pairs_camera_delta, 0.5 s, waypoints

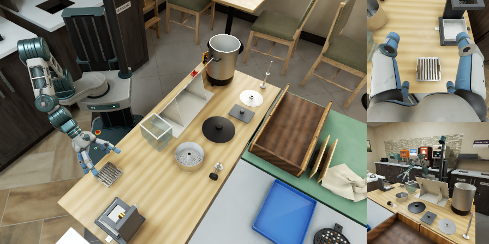R -374 177 1106, 56 77 31, -83 52 20, 160, tips 0 -93 157, 93 0 158, 0 94 157, -94 0 157. Base. Camera 1862, 1 -62 -78

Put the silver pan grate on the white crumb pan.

position x=+14 y=+22 z=+8 rotation rx=+0.3 ry=+0.0 rz=+0.0 thumb thumb_x=+0 thumb_y=+0 thumb_z=+0 index index_x=+0 index_y=+0 index_z=+0 middle middle_x=+0 middle_y=+0 middle_z=+0 ring ring_x=+0 ring_y=+0 ring_z=+0
